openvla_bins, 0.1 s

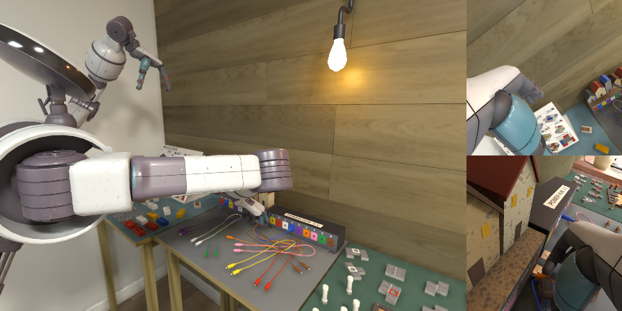R 117 329 1108, 17 88 43, 81 12 -57, 0, tips 24 44 133, 27 69 136, 9 54 82. L -359 -313 1066, 2 98 22, -69 17 -71, 119, tips 21 14 152, 30 -130 154, 6 -130 154. Base. Camera 570, -2 -98 -22

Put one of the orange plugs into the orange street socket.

128 124 127 128 128 128 1 129 129 127 129 127 127 128 128 127 128 128 128 128 128 128 255 128 128 128 128 128 128 128 128 128 128 128 128
